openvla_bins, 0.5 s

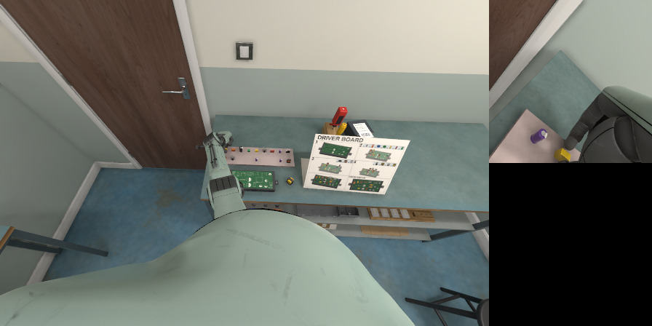R -109 -87 1128, 18 50 85, 11 -86 49, 7, tips 19 38 148, 21 74 150, 8 53 90, -14 48 79. Base. Camera 936, 0 -54 -84

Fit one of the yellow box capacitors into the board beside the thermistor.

128 128 128 128 128 128 0 128 135 129 129 121 129 128 128 128 128 128 128 128 128 128
